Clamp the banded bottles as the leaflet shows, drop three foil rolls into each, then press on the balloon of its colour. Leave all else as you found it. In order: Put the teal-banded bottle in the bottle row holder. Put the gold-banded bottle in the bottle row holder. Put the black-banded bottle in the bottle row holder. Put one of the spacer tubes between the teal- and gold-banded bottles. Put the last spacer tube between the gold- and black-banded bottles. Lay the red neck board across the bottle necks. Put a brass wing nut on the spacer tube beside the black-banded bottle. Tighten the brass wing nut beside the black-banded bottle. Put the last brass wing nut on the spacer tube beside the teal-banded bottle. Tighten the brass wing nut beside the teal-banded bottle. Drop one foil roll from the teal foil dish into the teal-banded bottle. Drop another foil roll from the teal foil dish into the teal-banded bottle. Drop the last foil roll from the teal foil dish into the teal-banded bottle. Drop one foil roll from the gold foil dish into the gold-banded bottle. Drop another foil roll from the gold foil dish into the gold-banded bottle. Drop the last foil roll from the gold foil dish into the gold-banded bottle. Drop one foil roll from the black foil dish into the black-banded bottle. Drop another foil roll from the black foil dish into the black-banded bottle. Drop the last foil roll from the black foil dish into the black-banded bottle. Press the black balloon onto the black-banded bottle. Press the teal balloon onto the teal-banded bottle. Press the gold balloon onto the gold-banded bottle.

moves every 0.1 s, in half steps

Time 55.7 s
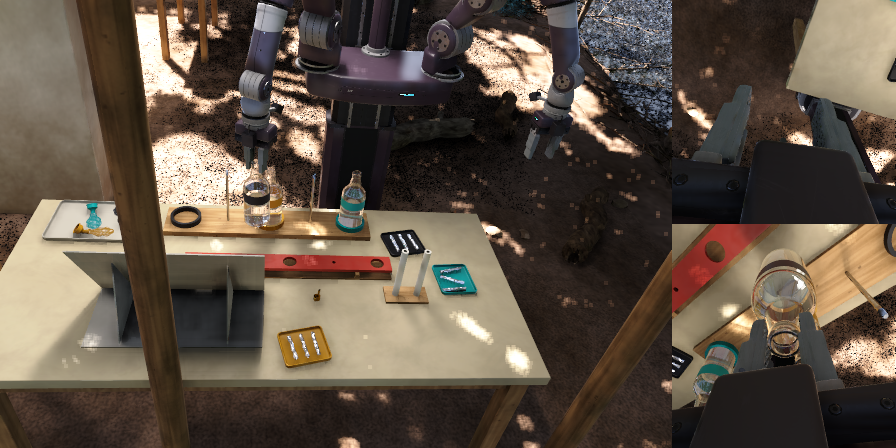C538 R468700550501600501407501537027e484583584 L665688581500600501402500479055e637572606

R394512512499530503500
R394514517499530503500
R398516524498530501500
R399518528498530501500
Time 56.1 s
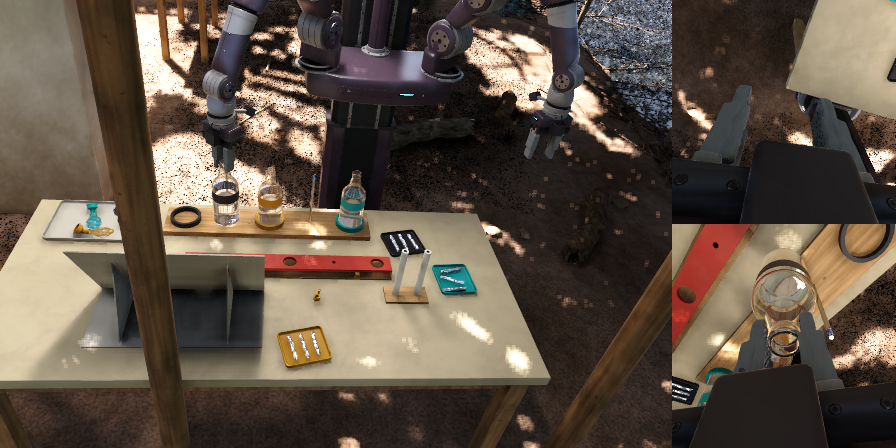C538 R446704554501600500418501557027e471588585 L665688581500600501402500479055e637572606

R402520533498530501500
R403520537501530502500
R406522542501530502500
R411522546499530503500
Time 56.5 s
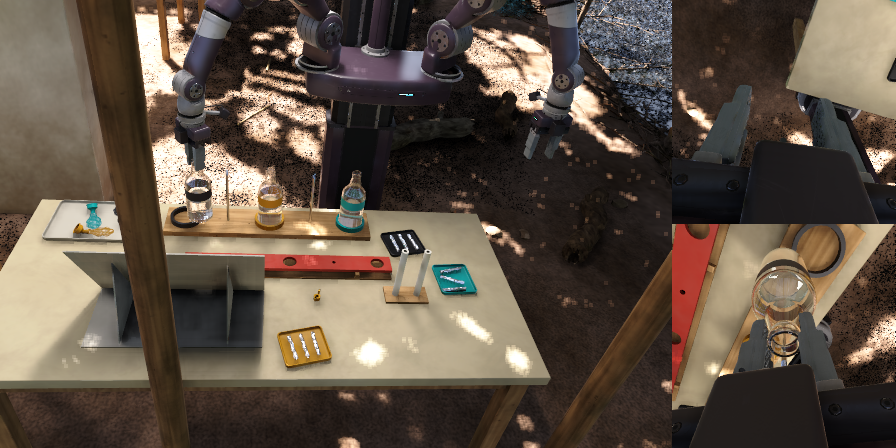C538 R426710562501600501432500573027e458595589 L665688581500600501402500479055e637572606

R424522548498526501500
R437516543498522501500
R463508528
R486498512499506503500
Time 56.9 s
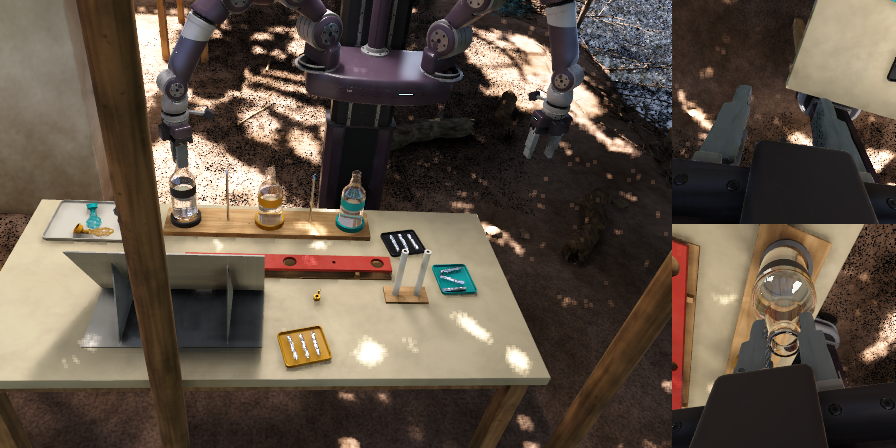C538 R415714569501600500442501581027e449601594 L665687581500600501402500479055e637572606

hold
R503494501500500500500
hold
R501498502
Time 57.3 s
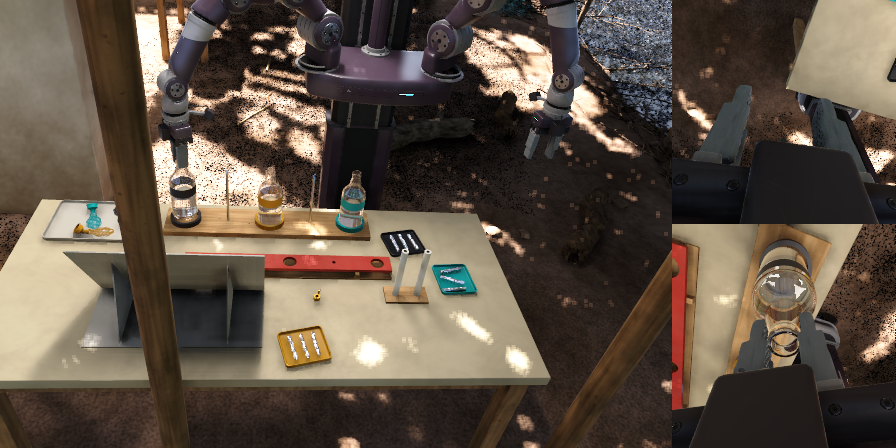C538 R415714569500600500442500582027e449601594 L665688581500600501402500479055e637572606

R499514503
R503530505
R503530505
R502520503
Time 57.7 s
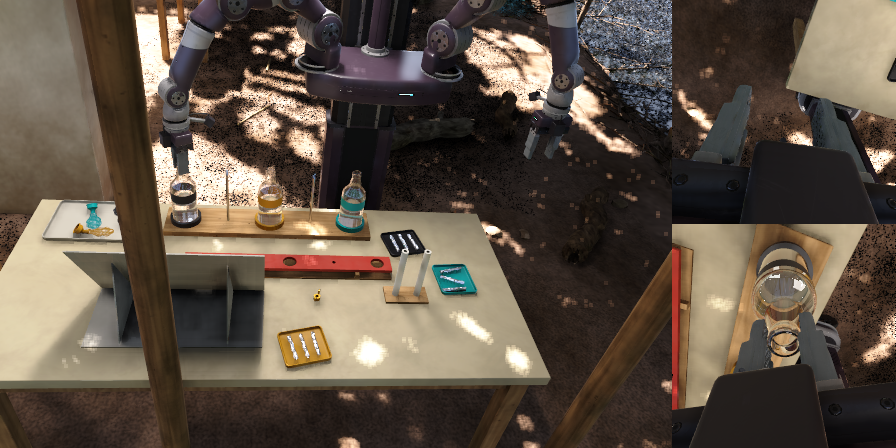C538 R415720570500600500442500582027e448605593 L665688581500600501402500479055e637572606

R504508502
hold
hold
hold
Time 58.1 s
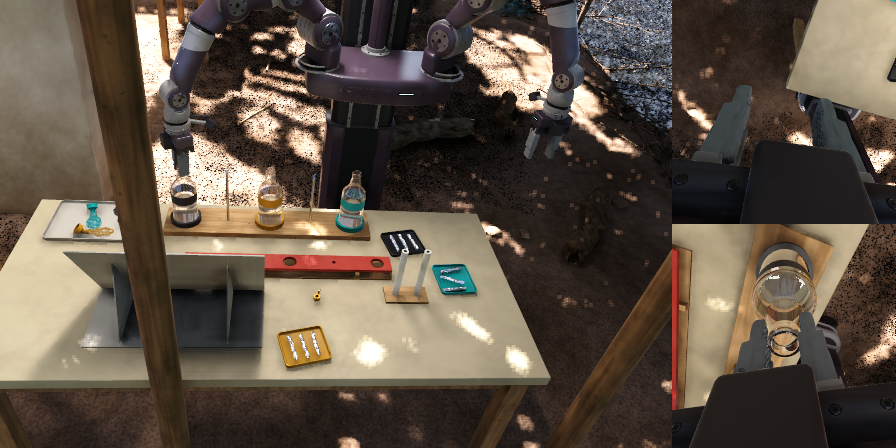C538 R416721570500600500442500582027e448606593 L665688581500600501402500479055e637572606

R501500502500500500528
hold
hold
hold
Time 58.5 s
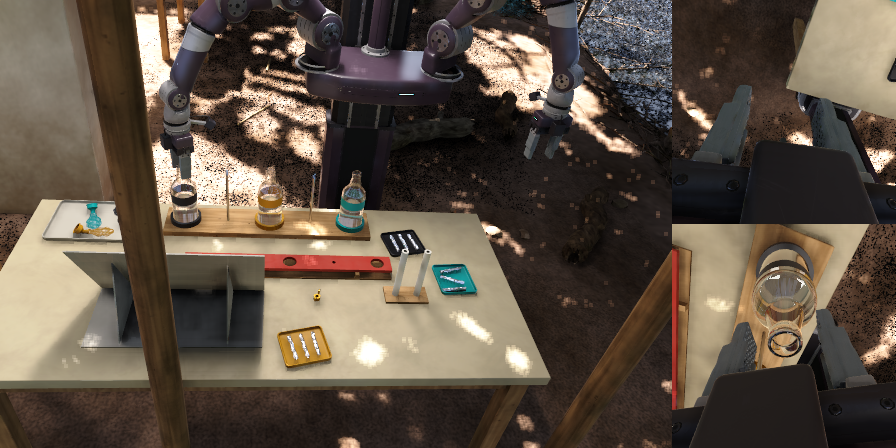C538 R416721569500600500442500582055e448606592 L665688581500600501402500479055e637572606

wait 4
R502498503
hold
hold
R501498502
hold
R501494502 L497500499
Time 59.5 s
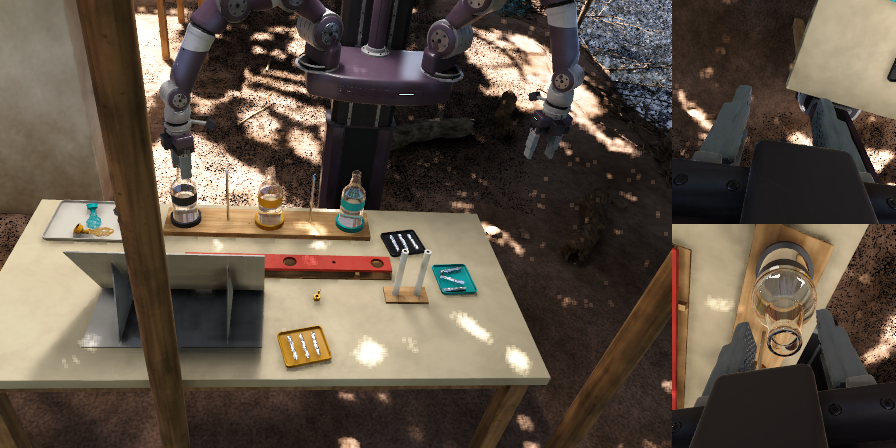C538 R416721570500600500442500582055e448606592 L665688581500600501402500479055e637572606

R503468501500498500500 L478508482500506500500
R507438500499496498500 L456516463500512500500
R526422497499490498500 L438522448500514500500
R548418491500484500500 L429526439498516501500
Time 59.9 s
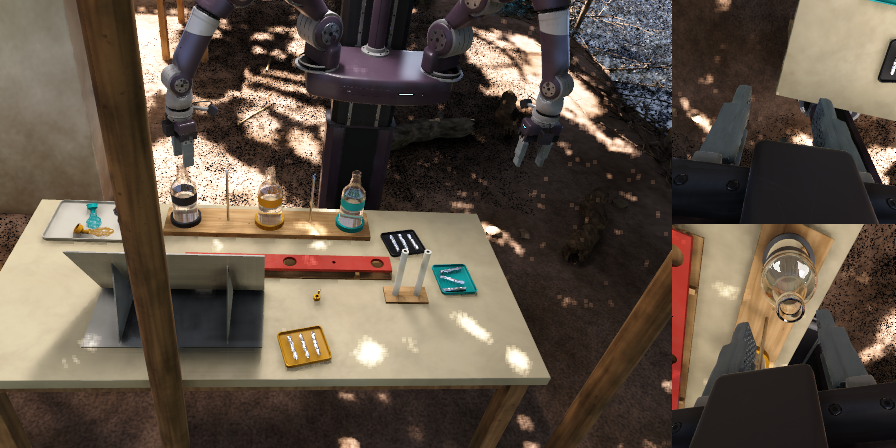C538 R419708569500600499438500578055e452597594 L655691572500600502401501487055e633573600

R570422485502480499500 L423528434498518501500
R581430481502480499500 L425530433498520501500
R588440480501480497500 L423528434498520501500
R590448481501480497500 L423528434498518501500
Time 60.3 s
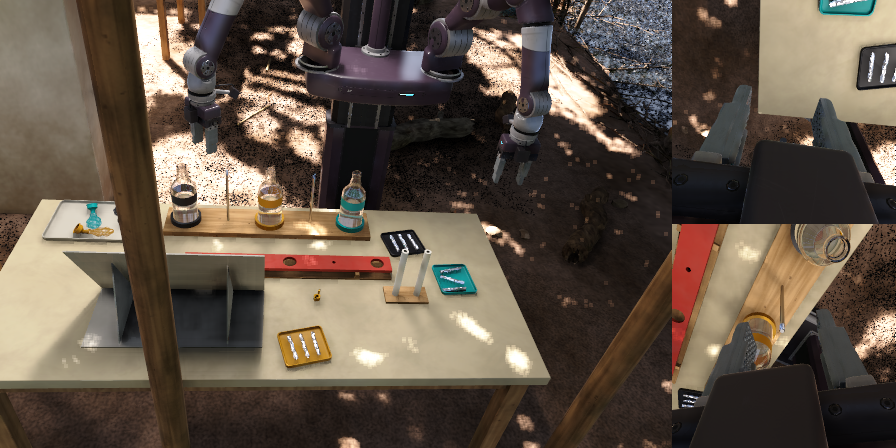C538 R436694564500600500427500568055e465583594 L638698557501600502400501501055e625579589

R585456484501482497500 L421528434499518503500
R574462485501484497500 L421528434498518504500
R546476492 L421528434497518502500
R515492498499496498500 L423526434498518501500
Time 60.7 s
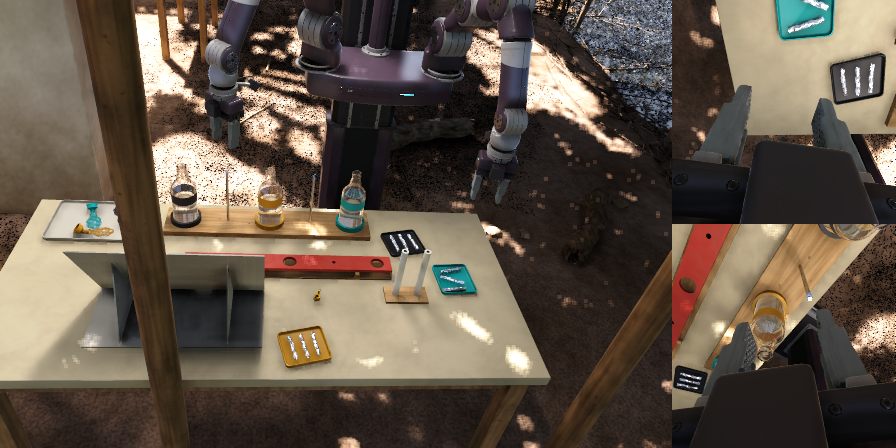C538 R449688561500600501421499562055e475576595 L622704543501600502401500514055e615586579

L420526433498520501500
L420526433498520501500
R501498502 L423528434497518502500
L423528434497518502500
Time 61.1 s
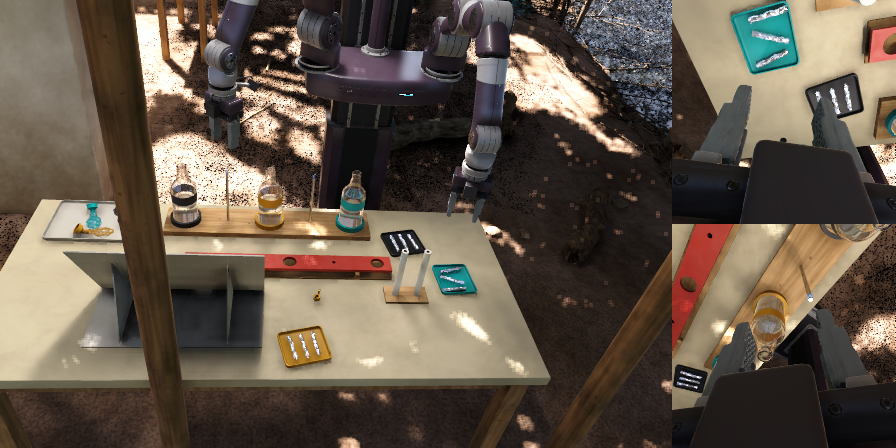C538 R448688561500600500421500561055e475576595 L605710529501600501404500527055e604595571

L422528432498518501500
L425528433498518501500
L431524440497518502500
L442520450497514502500
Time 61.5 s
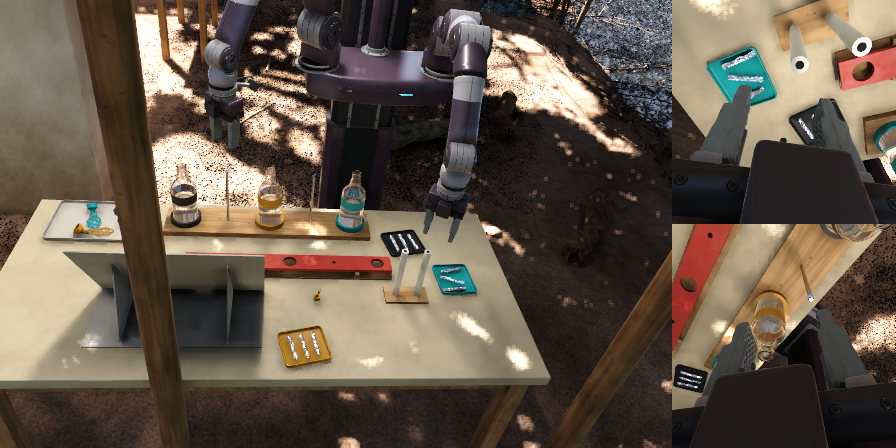C538 R448688561500600500421500561055e475576595 L590716516501600501408500540055e594608565

L465512471498508501500
L490504490
hold
hold
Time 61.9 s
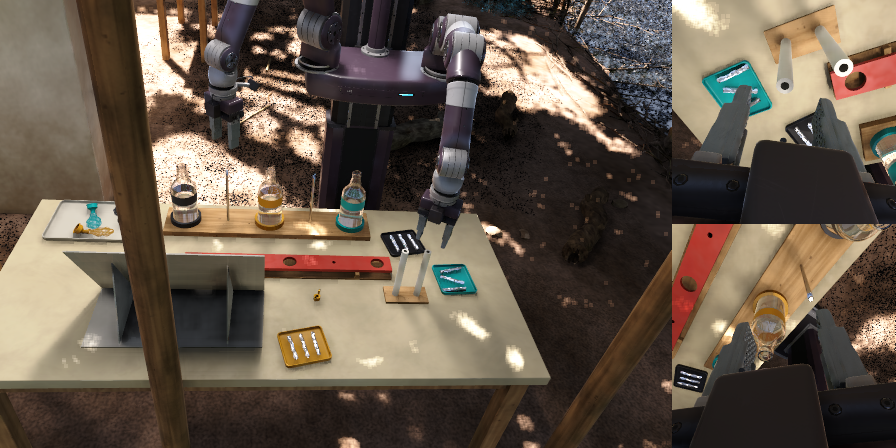C538 R448688561500600500421500561055e475576595 L587718513501600501409500542055e591613564

hold
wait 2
L504498502
hold
hold
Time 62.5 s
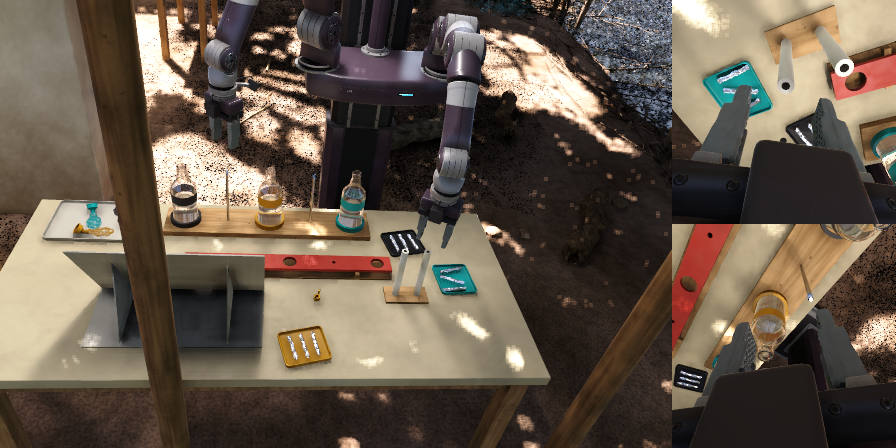C538 R448688561500600500421500561055e475576595 L587718513501600501409500542055e591613564

hold
L499524503499500503481
L498550504
L500560504
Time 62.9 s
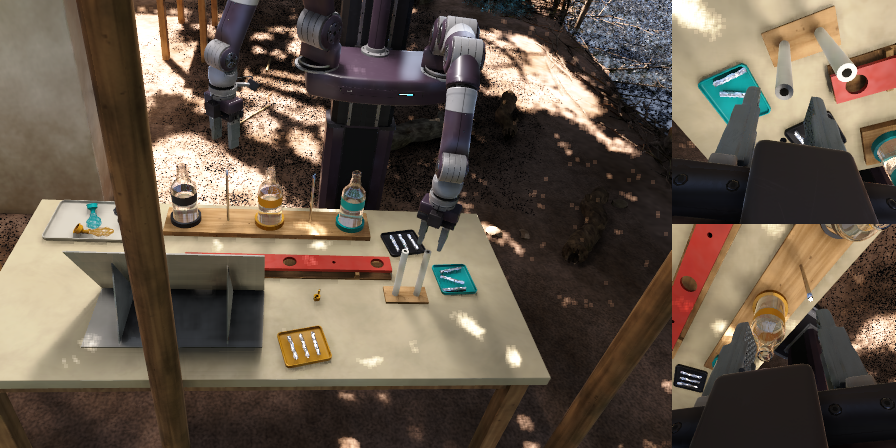C538 R448688561500600500421500561055e475576595 L587723513500600501409499542036e592617563

L501554502
L501542502
L501528502
L501514502
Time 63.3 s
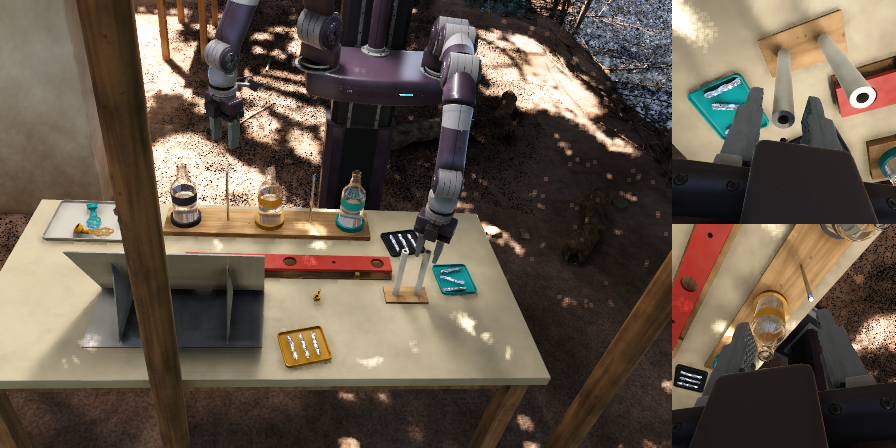C538 R448688561500600500421500561055e475576595 L587732513500600501409499542036e591625562

hold
hold
hold
L502498503500500500464
hold
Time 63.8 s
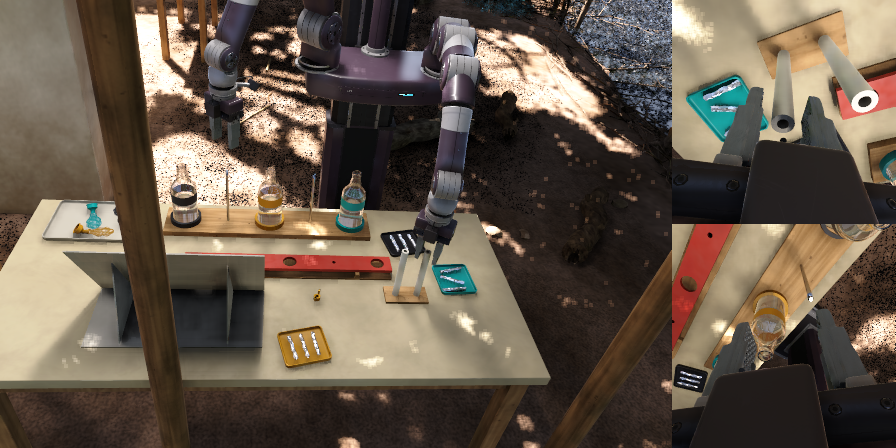C538 R448688561500600500421500561055e475576595 L587733513500600501409499542028e591626562

hold
hold
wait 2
L503466501
L501434502
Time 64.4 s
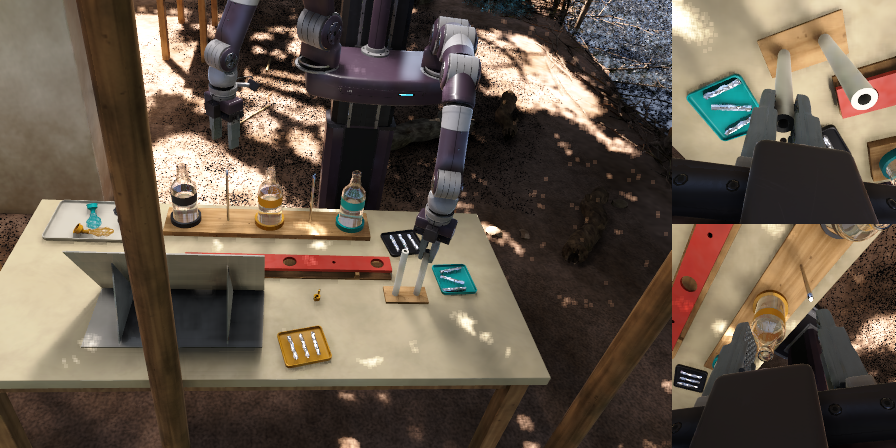C538 R448688561500600500421500561055e475576595 L587731513500600500409499542016e591624562

L497418506500502500500
L492418514499506498500
L476426534502510499500
L457434554502512499500
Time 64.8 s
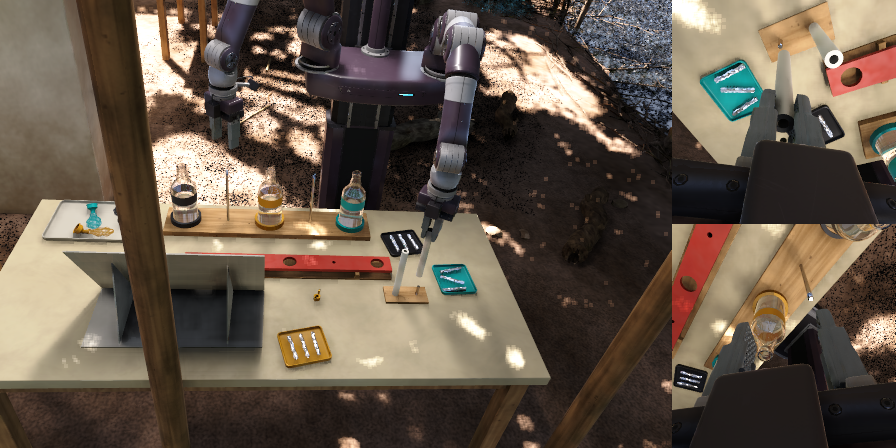C538 R448688561500600500421500561055e475576595 L584715516500600500411500545016e590607566

L445440566502512499500
L437444571503514501500
L432450571503516501500
L430452570501516502500
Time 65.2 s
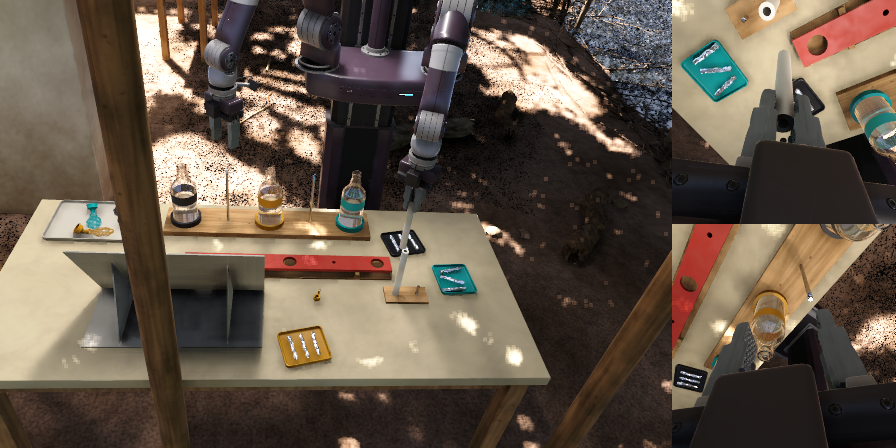C538 R448688561500600500421500561055e475576595 L571703530501600499416501554016e582592574

L429454568503514501500
L426456568503514501500
L423458567503514501500
L422458565501514502500
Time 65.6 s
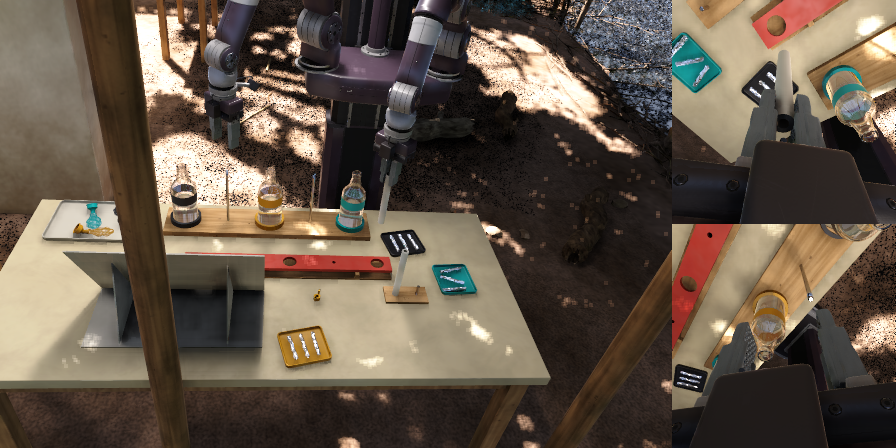C538 R448688561500600500421500561055e475576595 L555694543501600500422501562016e573582584

L422458565501514502500
L421460563501516502500
L418462563503516501500
L418462563502514499500
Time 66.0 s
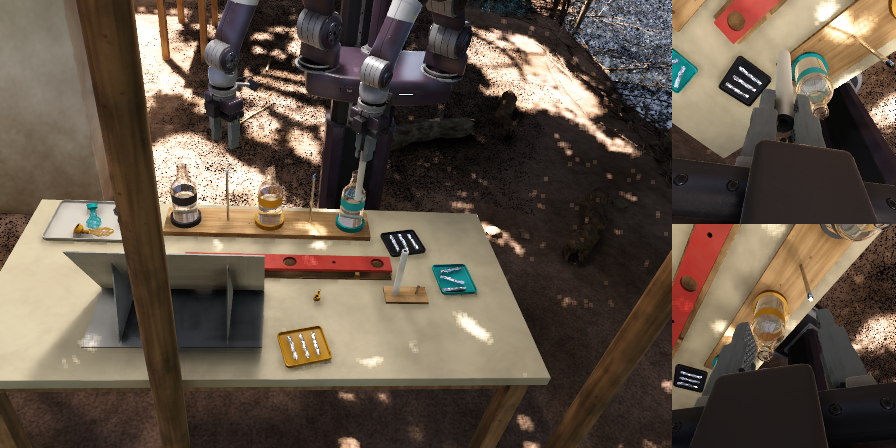C538 R448688561500600500421500561055e475576595 L538686556500600500429501570016e565576595

L417464561500514500500
L416464559501516502500
L417466561501516502500
L419468560501514502500
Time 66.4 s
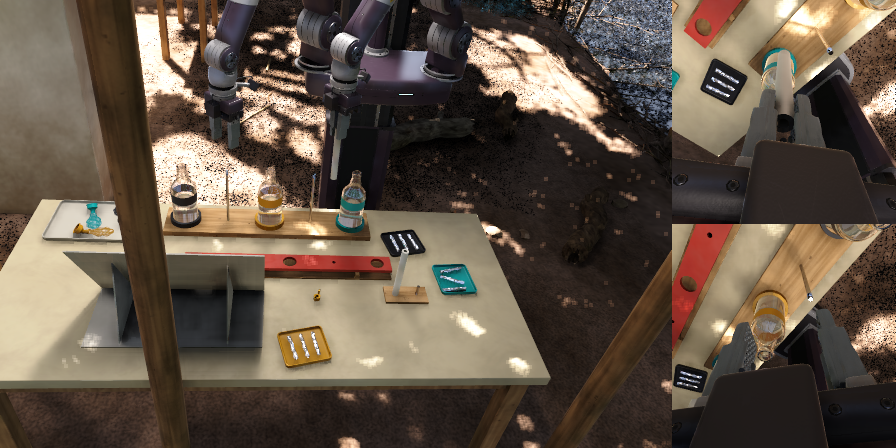C538 R448688561500600500421500561055e475576595 L520678568501600499437501577016e558574604

L428472555503512501500
L441478545503510501500
L465488527501506502500
hold
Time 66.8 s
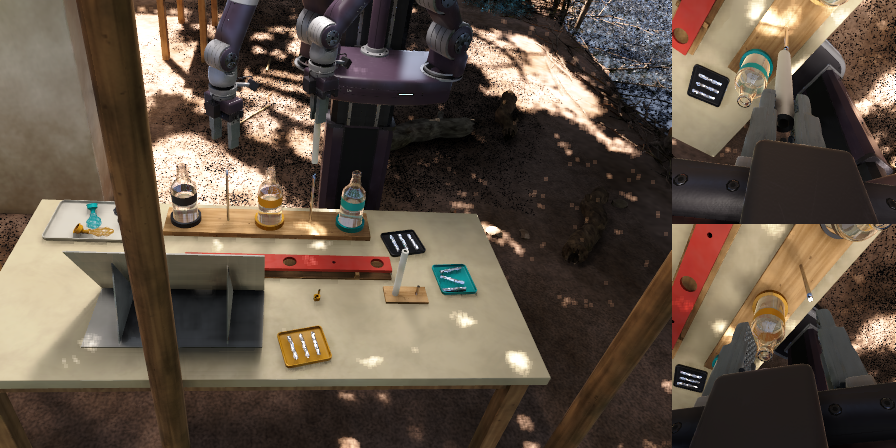C538 R448688561500600500421500561055e475576595 L508674577501600500442500582016e553574609

hold
hold
hold
L507514508
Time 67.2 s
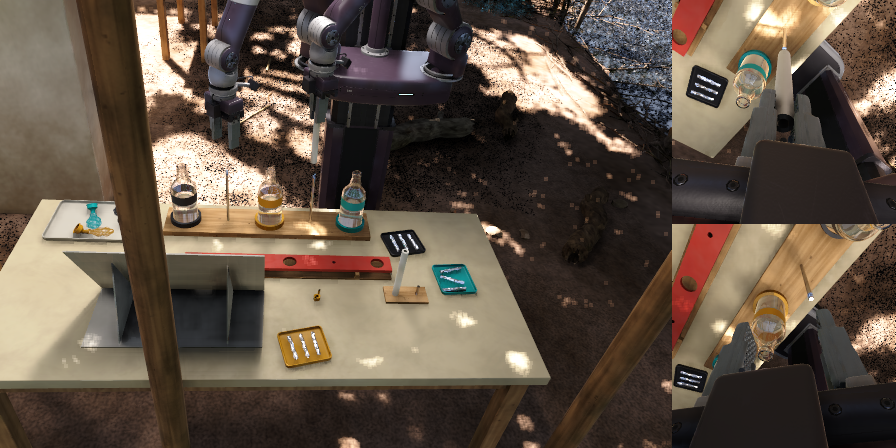C538 R448688561500600500421500561055e475576595 L508674577500600500442500582016e553574609

L510530510
L510538510498500501500
L508536507
L505528504
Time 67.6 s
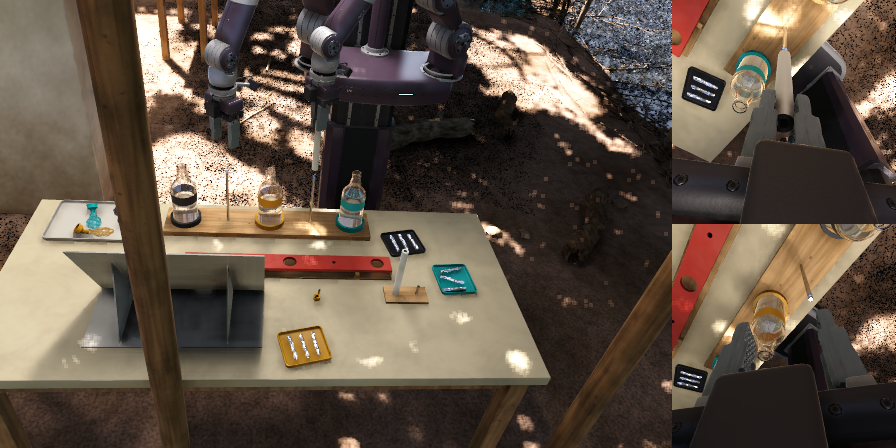C538 R448688561500600500421500561055e475576595 L509682578500600500442500582016e551576608

Re500500500 L502522503e488508491
Re501500502 L501518502e488506491
L501514502
L504508502
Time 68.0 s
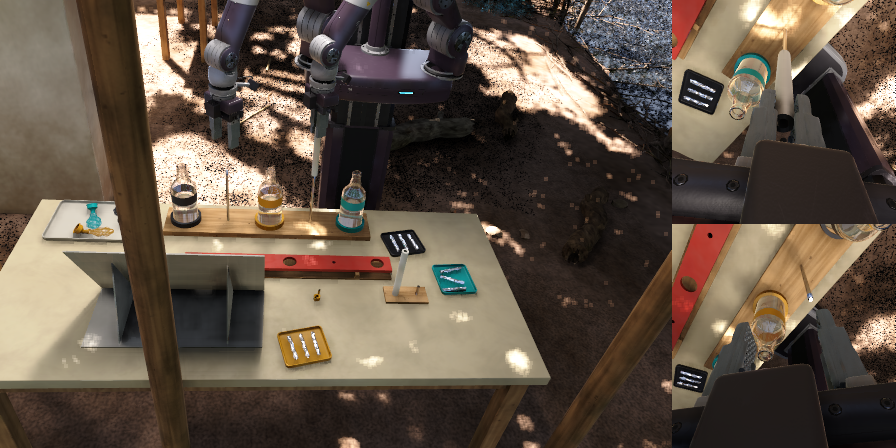C538 R448688561500600500421500561055e475576595 L509686578500600500442500582016e549578606

hold
hold
hold
L501532502
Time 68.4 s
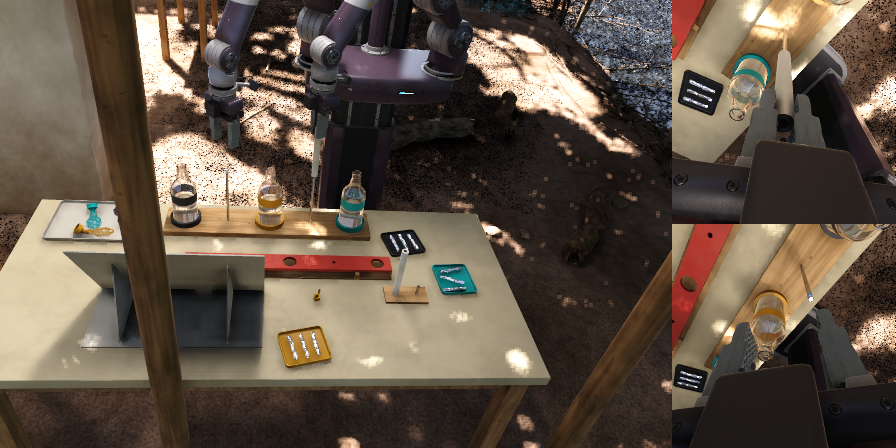C538 R448688561500600500421500561055e475576595 L509687579500600500442500582016e549578606

L501568502
L501588502
L501594502
L501596502
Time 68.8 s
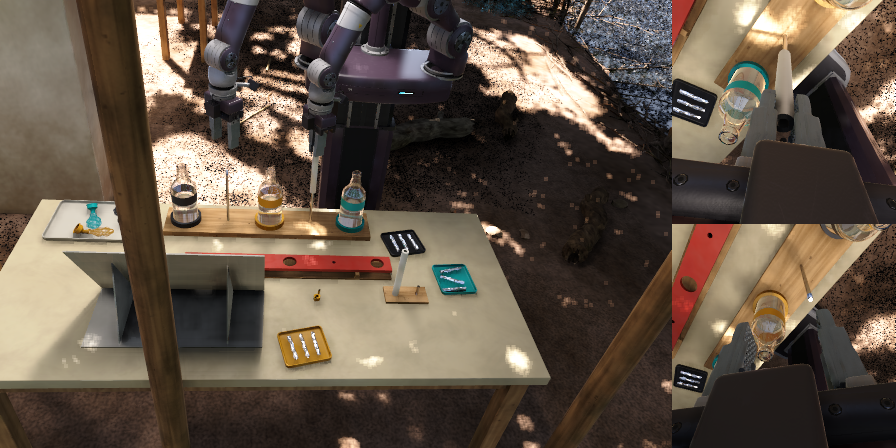C538 R448688561500600500421500561055e475576595 L509704578501600500442500582016e543590602

L503596501
L503592501
L501588502499500503500
L501570502
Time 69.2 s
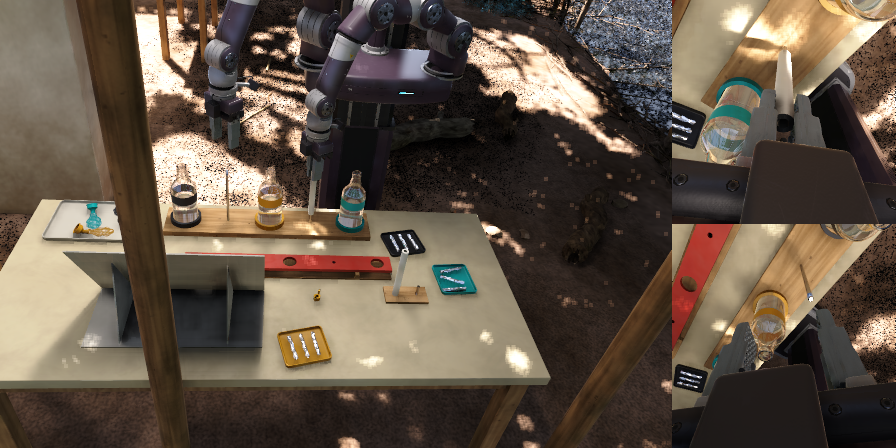C538 R448688561500600500421500561055e475576595 L509724578500600500442500582016e538605598

L501548502
L501524502
hold
hold
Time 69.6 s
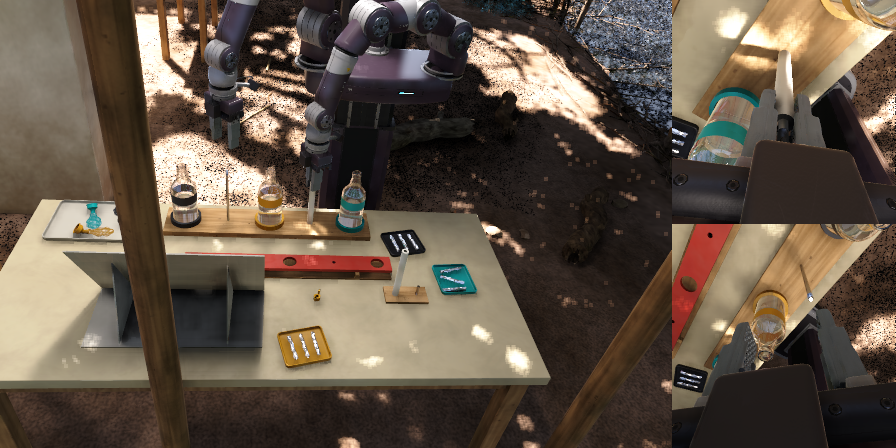C538 R448688561500600500421500561055e475576595 L509730578500600500442500582016e536611597

hold
L503498501500500500524
hold
hold
L502498503
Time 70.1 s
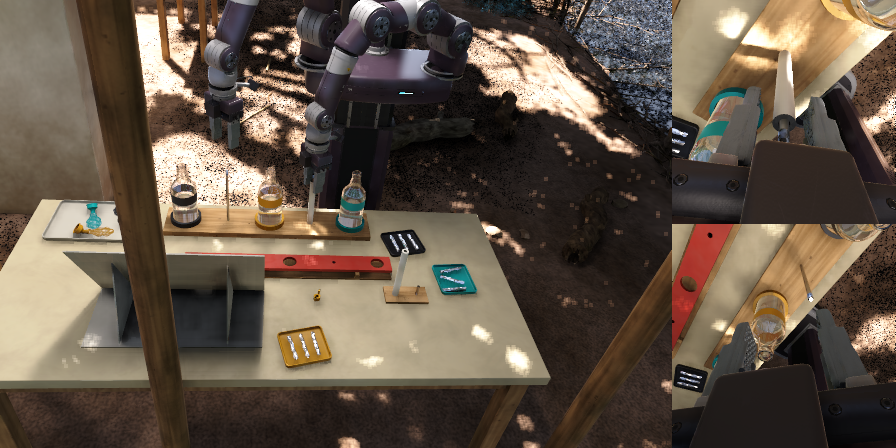C538 R448688561500600500421500561055e475576595 L509730578500600500442500582040e536611597

hold
hold
hold
L501470502
L503440501
